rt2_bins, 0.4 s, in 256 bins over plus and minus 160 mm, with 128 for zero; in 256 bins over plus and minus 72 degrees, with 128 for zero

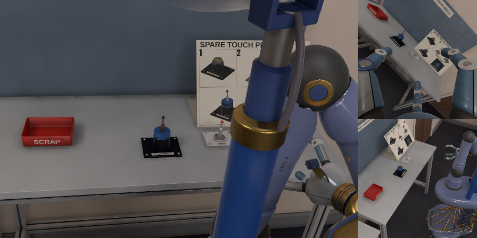R 148 -212 232, 98 -9 -18, -6 -99 16, 111, tips 0 -66 147, 54 31 147, -54 31 147. Camera -299 423 792, 68 -49 -54, -54 -84 8

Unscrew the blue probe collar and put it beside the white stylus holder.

0 172 135 119 115 143 147 110 128 137 128 119 122 128 137 122 128
